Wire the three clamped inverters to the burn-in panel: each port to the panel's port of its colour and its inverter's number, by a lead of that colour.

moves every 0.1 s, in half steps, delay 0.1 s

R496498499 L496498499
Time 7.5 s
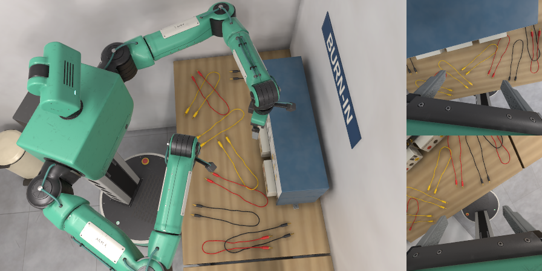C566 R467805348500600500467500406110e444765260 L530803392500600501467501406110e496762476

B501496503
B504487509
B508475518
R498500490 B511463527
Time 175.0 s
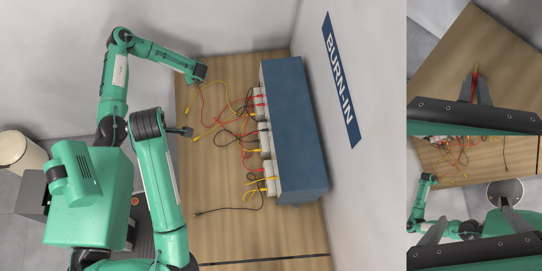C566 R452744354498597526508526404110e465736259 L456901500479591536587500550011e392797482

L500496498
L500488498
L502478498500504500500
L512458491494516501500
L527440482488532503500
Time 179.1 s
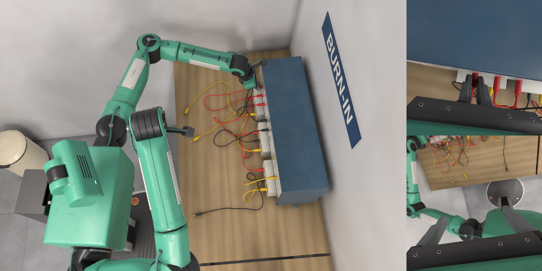C566 R453744354498597525508526404110e465736259 L536865464544590503508500400011e420804478

hold
L495496497500500500517
hold
hold
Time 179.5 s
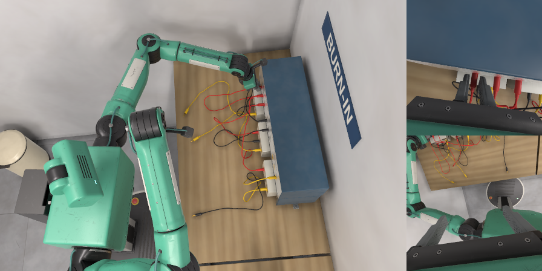C566 R453744354498597526508526404110e465736259 L535865464544590503508500400028e420804478

hold
L498494498
L494488499
L487478497502504502497
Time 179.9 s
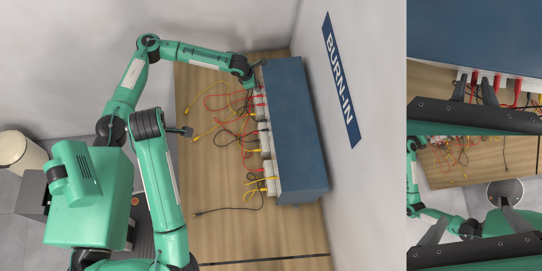C566 R453744354498597525508526404110e465736259 L535864464543590503508500400028e420804478

L468466495505518505500
L447462494507536511497
L422476491510554516500
L403498487513568520500
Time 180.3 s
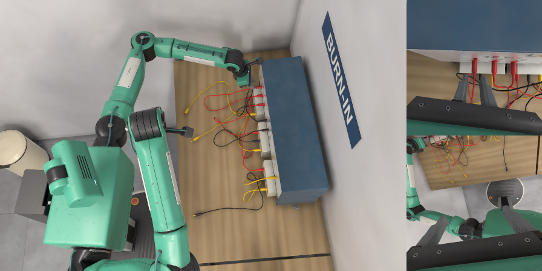C566 R453744354498597526508526404110e465736259 L524858463537593498483505402022e412801480

L390520486511576520500
L384534485506580519500
L382542486502580516500
L382542486499580515500
